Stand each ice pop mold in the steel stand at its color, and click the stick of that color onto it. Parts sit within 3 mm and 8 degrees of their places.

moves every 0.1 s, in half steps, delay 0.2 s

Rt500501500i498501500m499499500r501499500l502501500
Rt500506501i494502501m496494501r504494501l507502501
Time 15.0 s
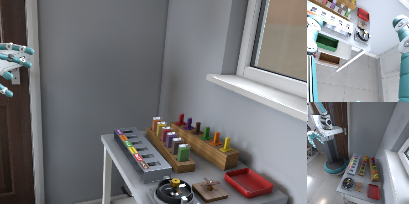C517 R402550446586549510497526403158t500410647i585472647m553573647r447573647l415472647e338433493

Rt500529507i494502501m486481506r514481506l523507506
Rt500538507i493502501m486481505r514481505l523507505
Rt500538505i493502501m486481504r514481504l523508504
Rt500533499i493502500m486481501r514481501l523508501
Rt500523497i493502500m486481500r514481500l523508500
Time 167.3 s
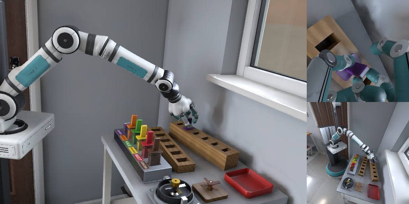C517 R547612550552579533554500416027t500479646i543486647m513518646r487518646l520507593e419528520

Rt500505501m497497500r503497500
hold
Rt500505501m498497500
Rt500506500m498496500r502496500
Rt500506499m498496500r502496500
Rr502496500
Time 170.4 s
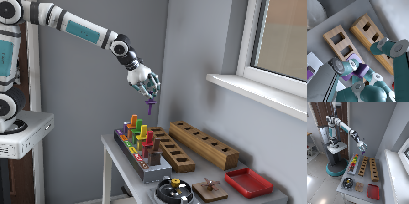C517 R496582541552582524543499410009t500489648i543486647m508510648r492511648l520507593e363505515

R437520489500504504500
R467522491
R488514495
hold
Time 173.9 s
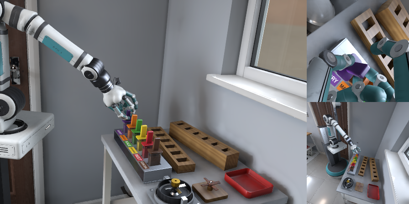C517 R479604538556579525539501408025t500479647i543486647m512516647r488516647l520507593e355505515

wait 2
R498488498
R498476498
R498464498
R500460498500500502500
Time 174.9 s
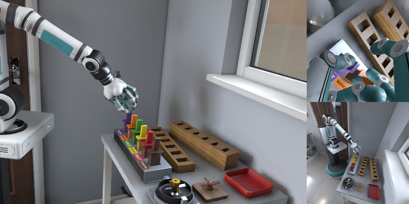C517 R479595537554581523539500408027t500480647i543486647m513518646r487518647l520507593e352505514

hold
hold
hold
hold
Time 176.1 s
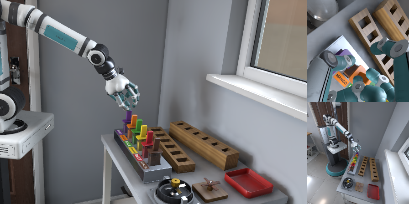C517 R479593537550584522539500408020t500485647i543486647m511515647r489515648l520507593e353505515

Rm495493499r505493499
Rm497495500
hold
hold
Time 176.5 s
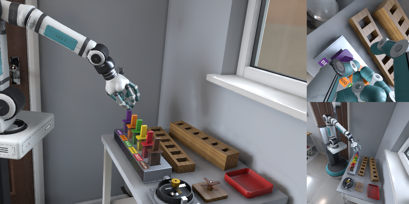C517 R479593537550584522539500408004t500492647i543486647m507508647r493508648l520507593e353505515

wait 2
R500502498
R502508496
R500518496
R498528498
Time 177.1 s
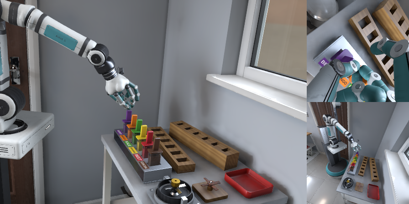C517 R479594537550584522539500408003t500492647i543486647m507507647r493507647l520507593e354505515

R494538501
R488544503
R488542503t500494503
Rt500488507r503497498
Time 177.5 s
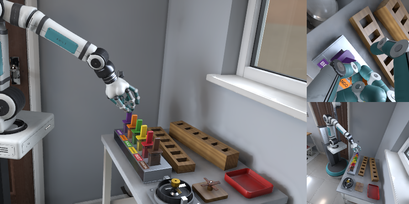C517 R479598537551583522539500408000t500497644i543486647m507508648r493508648l520507593e354505515

Rt500482510r505494496
Rt500477512r506492495
R494534496t500474512r508490494
R498516496t500469512r504495497
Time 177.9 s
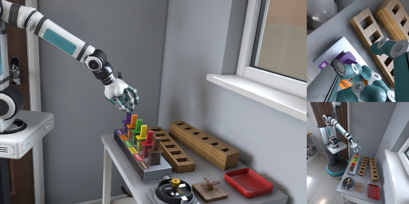C517 R479598537552582522539500408000t500497644i543486647m507508648r494509648l520507593e354505515

R500496496t500468511r502499499
R504482494t500470508r501501500
R509474491t500487502r500502500
R514472477t500516494
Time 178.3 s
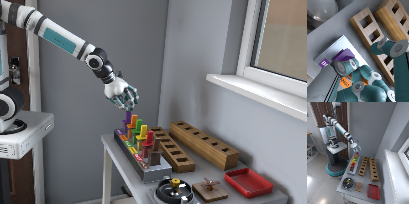C517 R478596536550584522539501408014t500473655i543486647m508507648r495505646l520507593e353505515

R517484461t500524493r501501500
R522496448t500521493
R523500442
R518508455
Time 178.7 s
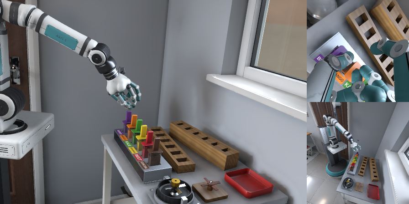C517 R482592531550584522539500408007t500484650i543486647m507507648r494506647l520507593e356505515

R512514473t500502499
R505522488
R498530496
R492538501
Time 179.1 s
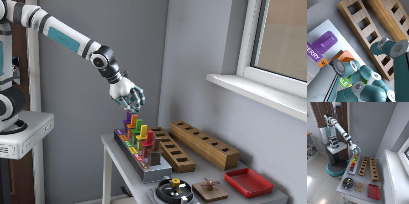C517 R486594523550584522540500408003t500491647i543486647m507507648r494506647l520507593e360505515

R488542503
R488542501t500496503
R494538500t500490506r502498499
Rt500485508r503496498
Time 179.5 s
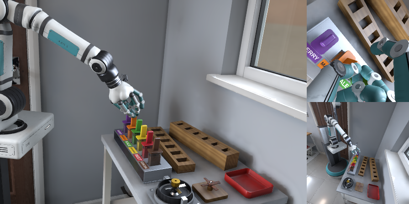C517 R485598524552583522539500408000t500497644i543486647m507508648r494508648l520507593e360505515

Rt500480510r504494497
R496534498t500475511r505493496
R498516498t500472511r504495497
R502496496t500471511r502499499
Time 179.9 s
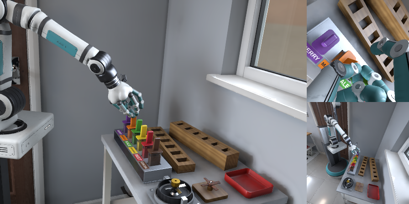C517 R484598523552582522539500408001t500495646i543486647m508507648r494507647l520507593e360505515

R506482495t500475508
R509472493t500490502r501502500
R510474477t500515494
R515486461t500521493r501501500
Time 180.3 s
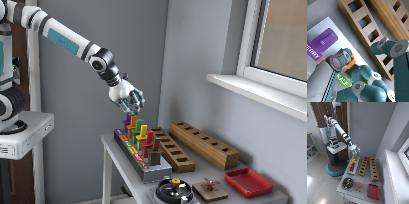C517 R486594522550584522539500408017t500468655i543486647m508507648r494505647l520507593e359505515

R520496449t500518494
R523500446t500510496
R518506457
R510514473
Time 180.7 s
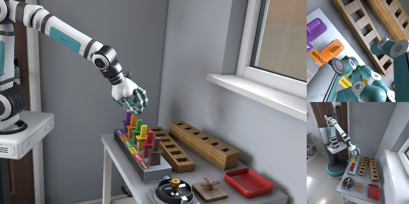C517 R490592513550584522539500408003t500490648i543486647m507507648r494506647l520507593e364505514

R503522488
R498530496
R494538501
R488544505
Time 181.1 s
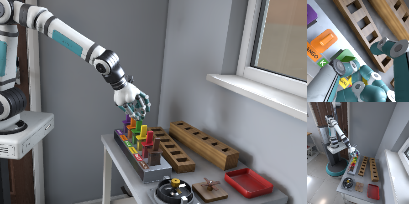C517 R491597510550584522540500408002t500492646i543486647m507507648r494506647l520507593e368505514

R490542505t500495503
Rt500489507
Rt500483509r503496497
Rt500478511r504494496
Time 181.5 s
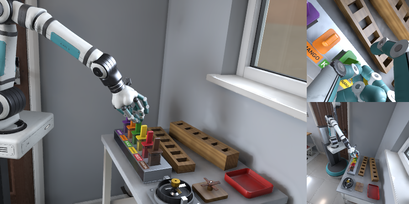C517 R490598510552583522539499408000t500497643i543486647m507508648r494509648l520507593e367505514

R498534500t500473512r506492495
R500516498t500470512r504494496
R504494496t500468512r502498499
R508480497t500472509r501501500
R508474495t500486503
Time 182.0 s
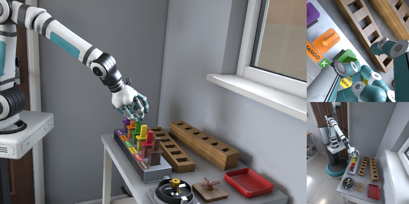C517 R490597509551583522539500408003t500489649i543486647m508507648r495504646l520507593e366505514

R510474479t500516494
R513486461t500523492
R520496448t500520493
R521500444t500511495
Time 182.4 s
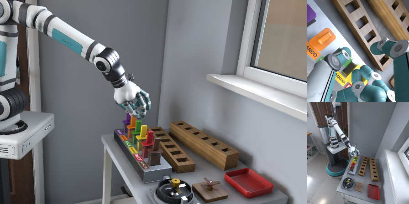C517 R492592507550584522539500408012t500476653i543486647m507507648r494505646l520507593e368506513

R516506457
R508516475
R503522488t500501500
R498530496t500501500
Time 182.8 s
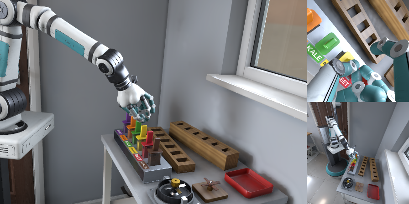C517 R496593497550584522540501408002t500491647i543486647m507507648r494505646l520507593e374506511

R494536503
R490542505
R488542505t500496502
Rt500491505
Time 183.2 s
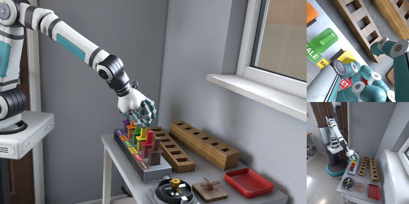C517 R496598497551583522539500408000t500496644i543486647m507508648r494507647l520507593e375506511

Rt500486508r502496499
Rt500481510r503495498
R498536500t500477511r504494497
R500518496t500474510r504495497
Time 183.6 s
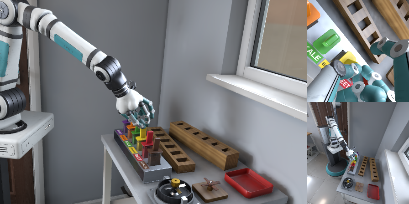C517 R496598497552583522539499408000t500496644i543486647m508508648r494508647l520507593e374506511

R500496494t500474510r502499499
R504482494t500477507r501501500
R507472493t500490502
R510474479t500513495
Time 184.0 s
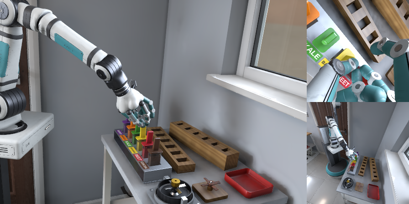C517 R496596496550584522539501408011t500476654i543486647m508507648r495505647l520507593e374507511

R513486463t500519493
R520496449t500517494
R523500446t500510496
R518506457
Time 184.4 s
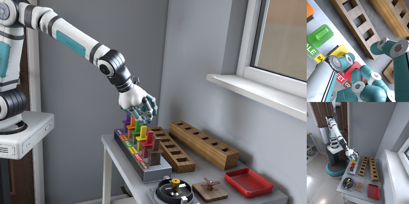C517 R499592491550584522539500408006t500485650i543486647m507507648r494506647l520507593e378507509

R510514475
R503522488
R496530498
R492538503
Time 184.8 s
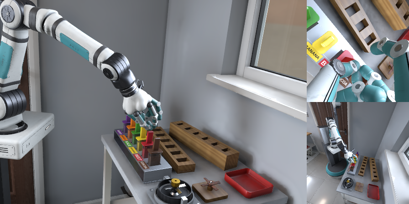C517 R503595483550584522540500408002t500491647i543486647m507507648r494506647l520507593e383509506

R488542505
R490542505t500495503
R494538501t500490506
Rt500485508r503496497
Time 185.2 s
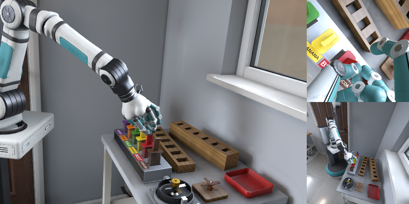C517 R501598483552583522539499408000t500497643i543486647m507508648r494508648l520507593e382508506

Rt500480510r504495496
R498534500t500475511r505493495
R500516498t500472511r503496497
R502494496t500471511r502499499
